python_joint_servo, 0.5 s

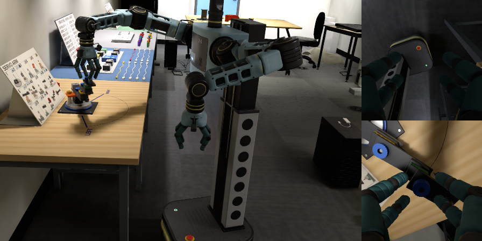R joints 107 20 -109 63 -70 86 85, 583 -135 223, 0 0 -100, -69 72 0, 35, tips 19 -25 131, 19 26 131, -19 26 131, -19 -26 131. L joints 53 114 -69 122 -74 73 -14, 283 440 135, -6 -16 -98, 94 -35 0, 54, tips 19 35 131, 19 -35 131, -19 -35 131, -19 35 131. Torso joints 701. Base. Camera 691 1514 674, -30 -88 -37, -95 30 6
right.servo_j([1.866, 0.358, -1.910, 1.096, -1.215, 1.494, 1.481])
right.gripper.move(0.035)
right.move_thumb(0.019, -0.025, 0.131)
right.move_index(0.019, 0.026, 0.131)
right.move_middle(-0.019, 0.026, 0.131)
right.move_ring(-0.019, -0.026, 0.131)
left.servo_j([0.917, 1.998, -1.205, 2.137, -1.297, 1.266, -0.238])
left.gripper.move(0.054)
left.move_thumb(0.019, 0.035, 0.131)
left.move_index(0.019, -0.035, 0.131)
left.move_middle(-0.019, -0.035, 0.131)
left.move_ring(-0.019, 0.035, 0.131)
torso.move(0.701)
base.move(0.000, 0.000, 0.000)

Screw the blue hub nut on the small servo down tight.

right.servo_j([1.811, 0.374, -1.807, 1.100, -1.307, 1.538, 0.191])
left.move_index(0.019, -0.035, 0.132)
left.move_middle(-0.019, -0.035, 0.132)
